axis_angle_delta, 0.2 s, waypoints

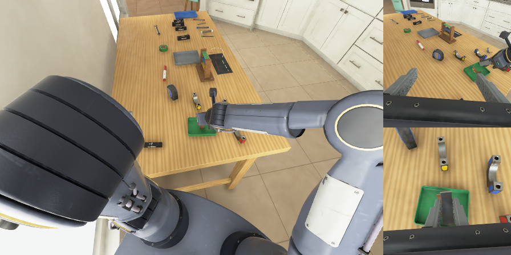R 471 154 81, 49 36 -79, 59 -81 0, 20. L 253 385 267, 90 -12 -42, -14 -99 -2, 110. Camera 38 31 643, 53 23 -82, 41 -91 0

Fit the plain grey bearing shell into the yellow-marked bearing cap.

right position: 7.4 5.7 -0.6; rotation: 0.52 -0.64 0.57 0.6; gripper: 1.7
left position: 0.0 0.0 0.0; rotation: 0.50 -0.78 -0.37 0.1
